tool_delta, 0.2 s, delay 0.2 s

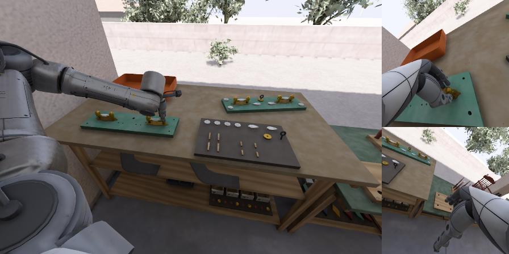R 613 228 83, 0 100 0, 49 0 87, 104, tips 9 -10 133, 25 112 135, 7 113 135, -11 113 131. L -135 415 596, 1 100 0, 23 0 -97, 22, tips 15 -31 134, 25 -70 136, 7 -70 135, -11 -43 71. Base. Head 29 39. Camera 482, 0 63 78, 100 0 0

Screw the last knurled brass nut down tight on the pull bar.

R500500500500500500500 L500501500500498435501t500500500r500500500 E499500
